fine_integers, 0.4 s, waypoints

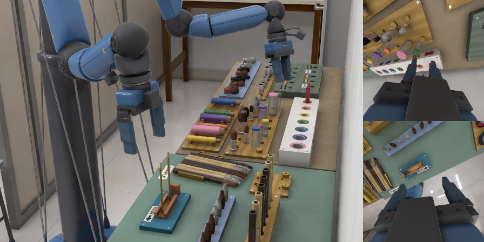R 520 -390 200, 12 0 -99, 0 -100 0, 94. L 504 396 111, 27 -16 -95, 26 96 -9, 34. Base. Camera 1201 -1242 704, -52 76 -39, 83 56 -2
51992,-39012,19984,31332,16,1856,9400,50367,39583,11138,3566,28174,-1832,3434,0,0,0

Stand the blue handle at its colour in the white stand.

52008,-39021,19974,31334,15,1856,9400,42995,36003,10750,-534,31716,-2990,3434,6,-4,-1
